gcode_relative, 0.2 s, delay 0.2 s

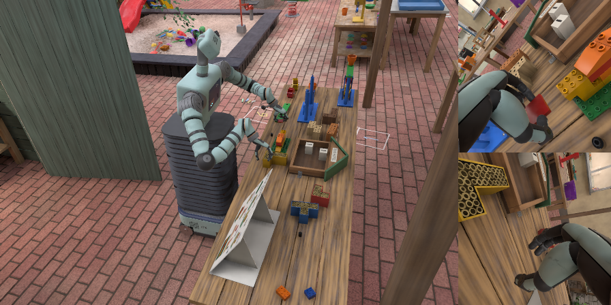R 445 -237 867, 7 -40 -91, 98 17 0, 42, tips 13 12 104, 20 67 105, 5 67 105. L 458 188 843, 0 0 -100, -100 0 0, 17, tips 14 -18 91, 14 -57 92, 5 -38 53. Base. Camera 780 -1589 1946, -29 75 -59, 95 31 -7

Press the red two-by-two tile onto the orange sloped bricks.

T1 G91 G1 X0.4 Y-0.2 Z-0.3 A0.0 B0.0 C0.0 S42.2
T2 G91 G1 X8.3 Y-44.9 Z3.2 A-0.1 B-0.1 C-0.4 S2.1
